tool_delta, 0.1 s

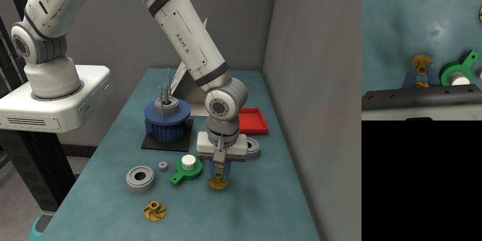R 82 455 405, 0 100 1, -99 0 13, 22. Base. Camera 491, -2 57 82, 100 3 0

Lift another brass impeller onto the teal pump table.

R500500510501500500479 B500500500
